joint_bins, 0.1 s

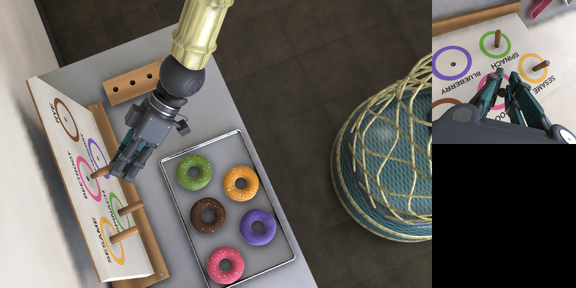R joints 122 20 26 98 -22 17 -149, 936 -68 243, 71 46 -53, 6 71 70, 14. Torso joints 772. Camera 843 234 1428, -8 -24 -97, -95 32 0

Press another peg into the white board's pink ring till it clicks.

127 128 129 126 127 127 128 1 128
